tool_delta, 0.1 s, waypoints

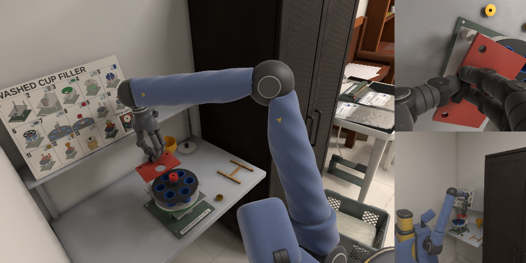R -233 618 825, 9 99 -13, 86 -14 -49, 0, tips 0 -11 175, 15 7 175, -15 14 178. Base. Camera 838, -5 54 84, 100 10 0

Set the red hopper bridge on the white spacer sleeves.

R504503506495499493500t500513494i500494498m500482492
